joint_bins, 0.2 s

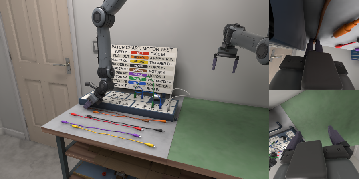R joints -2 4 -31 107 13 -103 18, 369 -78 1121, 0 2 -100, 1 -100 -2, 94. L joints -5 53 -89 63 -9 -52 18, -44 611 879, -15 68 -72, -98 -21 0, 11. Torso joints 772. Base. Camera -732 -156 1353, 80 49 -34, 52 -85 1

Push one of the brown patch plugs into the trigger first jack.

128 128 128 128 128 128 128 255 127 135 129 139 127 124 129 0 128 128 128 128
